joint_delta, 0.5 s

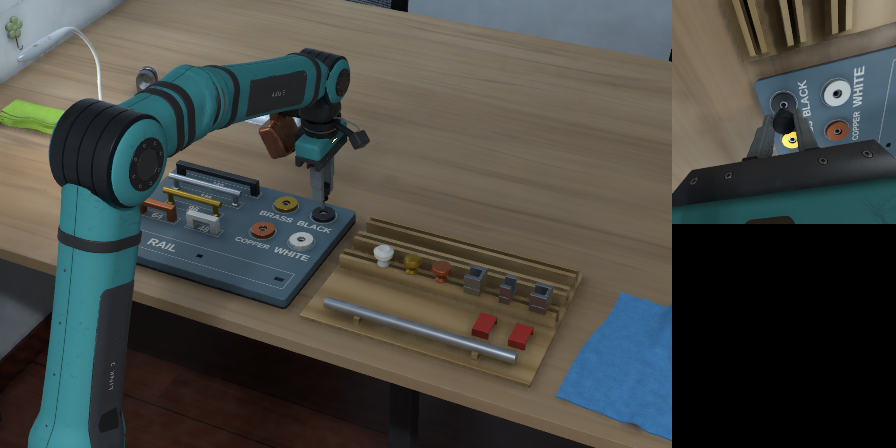R joints 12 15 95 0 70 -93, 775 -156 832, 0 0 -100, -99 16 0, 26. Camera -801 -661 1935, 78 24 -58, 28 -96 -2

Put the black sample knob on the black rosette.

R501503507500490499474
